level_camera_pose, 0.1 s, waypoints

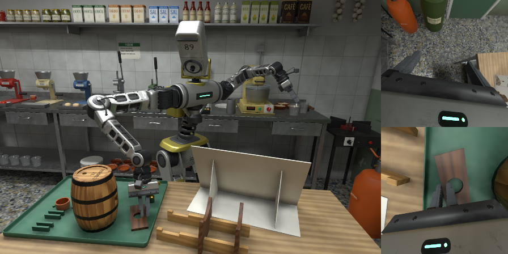R -165 584 783, 7 97 -25, -96 0 -27, 10. L 606 237 1360, 58 78 -22, -35 0 -94, 110. Base. Camera 1403, 0 29 96, 100 -2 0
R459646446507597475404500473010 L651559590558578478465500406110 B500500500

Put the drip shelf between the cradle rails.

R459638446507597475404500474000
